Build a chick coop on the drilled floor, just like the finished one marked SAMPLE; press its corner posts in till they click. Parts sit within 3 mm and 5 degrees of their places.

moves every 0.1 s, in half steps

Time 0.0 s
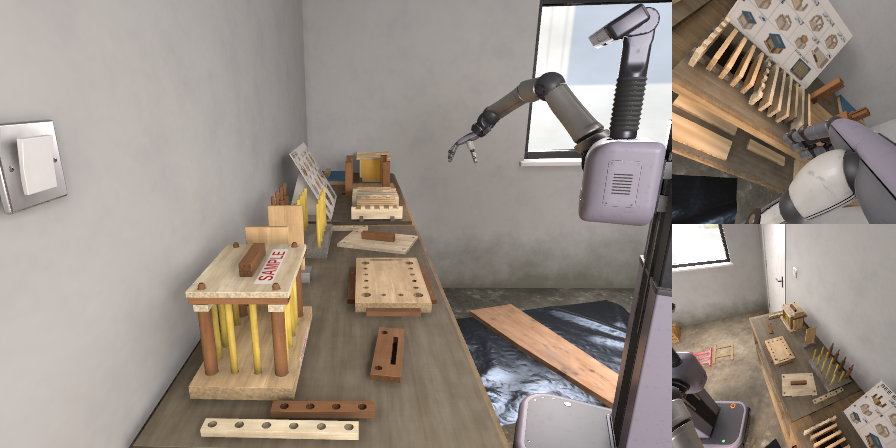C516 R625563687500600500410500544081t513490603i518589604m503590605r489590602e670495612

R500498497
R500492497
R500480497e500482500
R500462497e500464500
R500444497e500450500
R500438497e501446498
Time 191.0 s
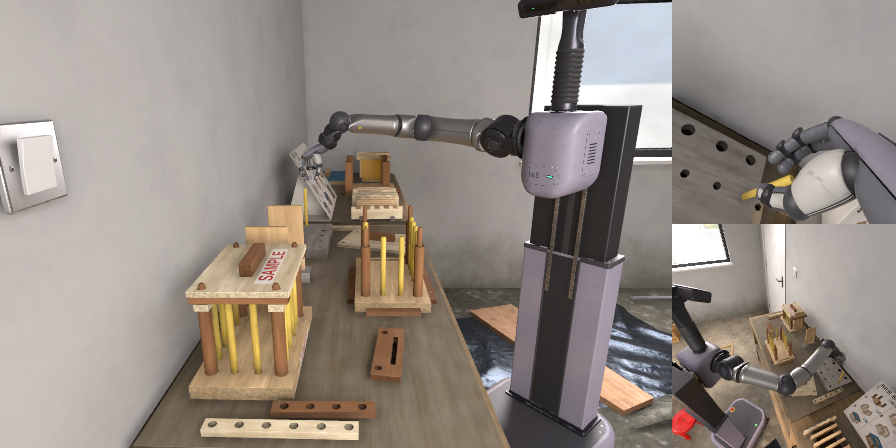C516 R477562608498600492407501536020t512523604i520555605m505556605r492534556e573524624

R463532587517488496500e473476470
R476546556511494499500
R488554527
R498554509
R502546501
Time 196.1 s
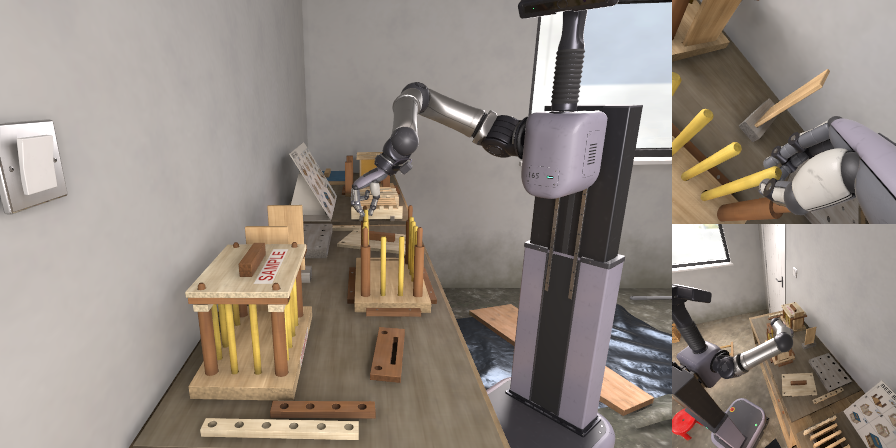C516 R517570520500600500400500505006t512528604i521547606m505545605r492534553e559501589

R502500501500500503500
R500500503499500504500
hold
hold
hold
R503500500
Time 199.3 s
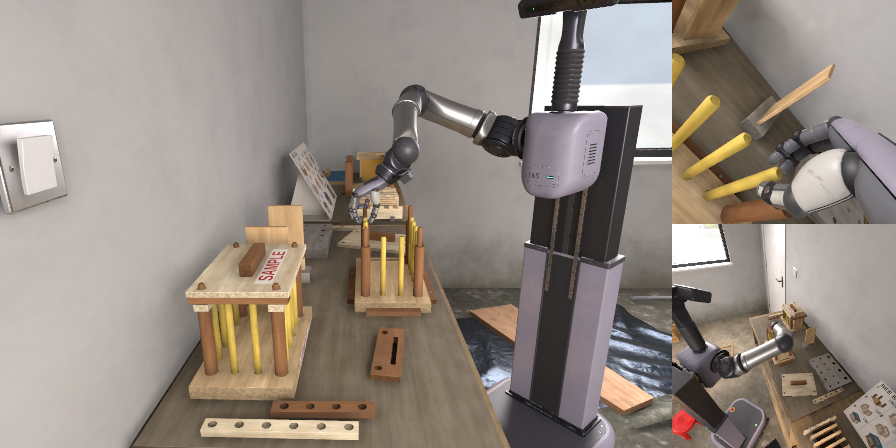C516 R517575521497600500400497505016t513525605i520554606m505553605r492534555e559502588

hold
hold
hold
hold
hold
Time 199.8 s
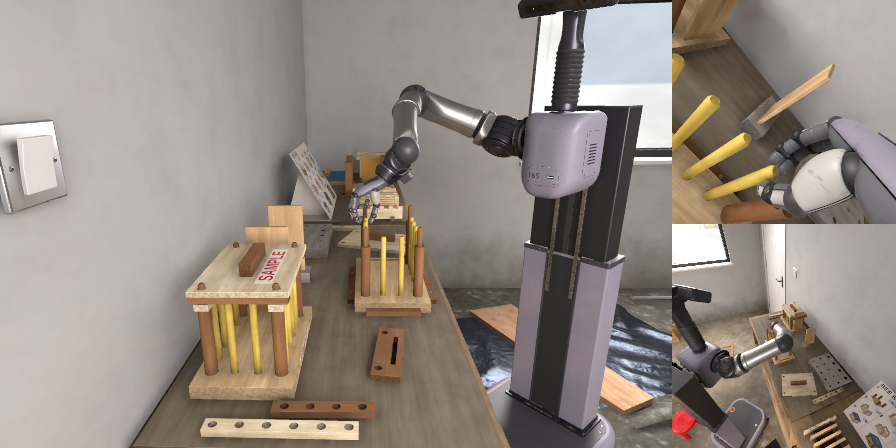C516 R517575521497600500400497505016t513525605i520554606m505553605r492534555e559502588

hold
hold
hold
R501488498t500493500i500507500m500507500
R503474500
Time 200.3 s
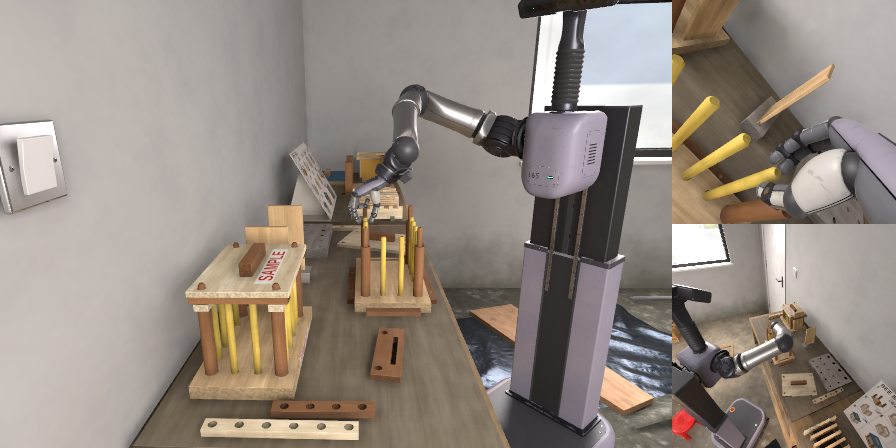C516 R517574521497600500400497505022t513522605i520557606m505556605r492534555e559502588

R503458500
R502448504500502500500
R499436520500508500500
R495430540500516500500
R490448570501528498500
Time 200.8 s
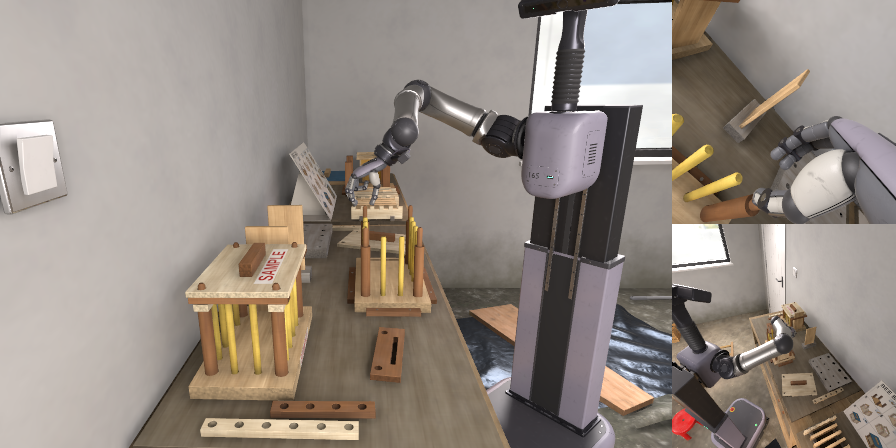C516 R516562525497600500401497511030t513518605i520561606m505560605r492534555e561499593

R488476592501538498500
R485504605501544498500
R482520608500544500500e511534559
R482526608500546500500e511540559
R483528609500546500500
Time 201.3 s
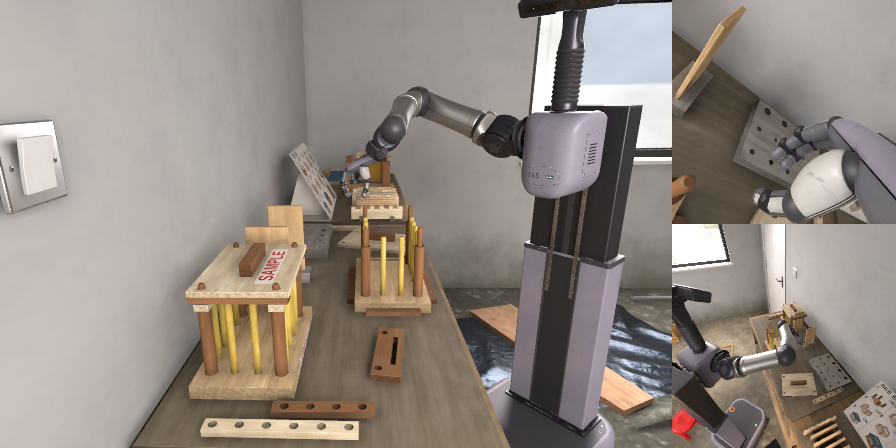C516 R512564548498600500409499542030t513518605i520561606m505560605r492534555e564503605

R485528608501546498500
R483530606501546498500
R483534606501546498500
R485538605502546501500
R485542605502546501500
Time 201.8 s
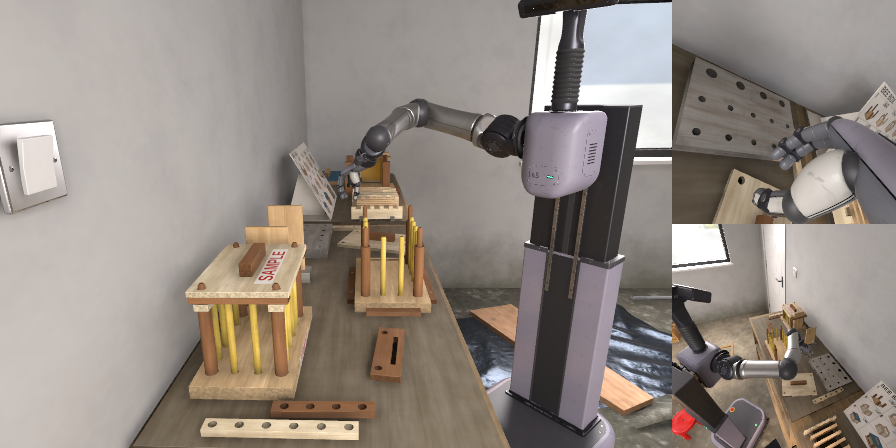C516 R508571572499600500429499570030t513518605i520561606m505560605r492534555e568513616

R484544602500546500500
R484548599500546500500
R485552598501546498500
R485556598500546500500
R484558596500546500500
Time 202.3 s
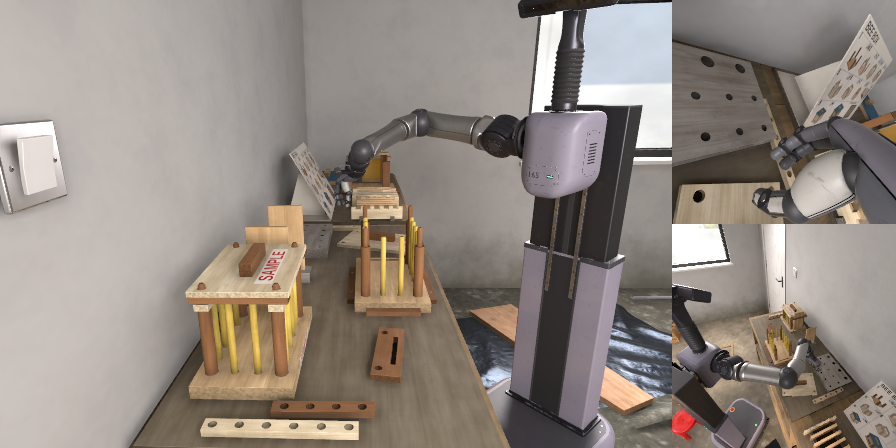C516 R504583593500600500457500590030t513518605i520561606m505560605r492534555e570521621

R485560595500546500500
R485560595502546501500
R486558593502546501500
R485558595502546501500
R484560596500542500500
